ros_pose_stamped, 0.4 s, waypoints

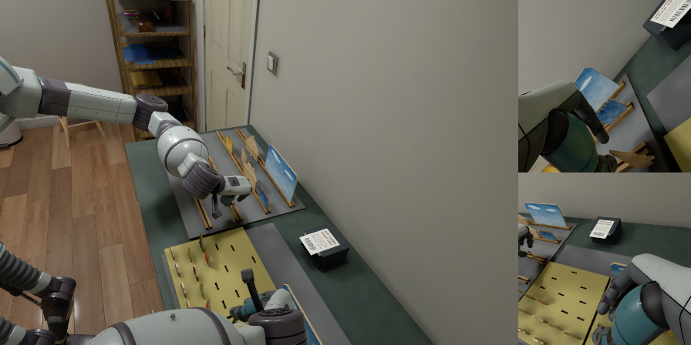R 747 -278 229, -53 39 -76, 82 45 -34, 19, tips 21 38 153, 30 78 154, 6 78 154. L 747 180 115, -4 41 -91, -89 -42 -15, 9, tips 22 -38 153, 24 -79 155, 9 -55 93. Base. Camera 685 -618 881, 13 77 -62, 99 -10 9
right_pose: {position: {x: 0.7472, y: -0.2779, z: 0.2291}, orientation: {x: -0.522, y: -0.778, z: -0.014, w: 0.349}}
right_gripper: {position: 0.0195}
right_thumb: {thumb_x: 0.0214, thumb_y: 0.0381, thumb_z: 0.1531}
right_index: {index_x: 0.0297, index_y: 0.0781, index_z: 0.1544}
right_middle: {middle_x: 0.0060, middle_y: 0.0779, middle_z: 0.1543}
left_pose: {position: {x: 0.7467, y: 0.1800, z: 0.1154}, orientation: {x: -0.833, y: 0.511, z: 0.128, w: 0.167}}
left_gripper: {position: 0.0089}
left_thumb: {thumb_x: 0.0216, thumb_y: -0.0376, thumb_z: 0.1530}
left_index: {index_x: 0.0236, index_y: -0.0787, index_z: 0.1546}
left_middle: {middle_x: 0.0089, middle_y: -0.0549, middle_z: 0.0928}
base: {forward: 0.0000, left: 0.0000, turn_left: 0.000}

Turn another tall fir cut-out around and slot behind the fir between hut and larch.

right_pose: {position: {x: 0.7474, y: -0.2781, z: 0.2290}, orientation: {x: -0.522, y: -0.778, z: -0.014, w: 0.350}}
right_gripper: {position: 0.0194}
right_thumb: {thumb_x: 0.0215, thumb_y: 0.0383, thumb_z: 0.1537}
right_index: {index_x: 0.0297, index_y: 0.0778, index_z: 0.1541}
right_middle: {middle_x: 0.0060, middle_y: 0.0783, middle_z: 0.1550}
left_pose: {position: {x: 0.7465, y: 0.1798, z: 0.0878}, orientation: {x: -0.834, y: 0.511, z: 0.127, w: 0.167}}
left_thumb: {thumb_x: 0.0215, thumb_y: -0.0377, thumb_z: 0.1538}
left_middle: {middle_x: 0.0089, middle_y: -0.0549, middle_z: 0.0926}
base: {forward: 0.0001, left: -0.0001, turn_left: 0.000}
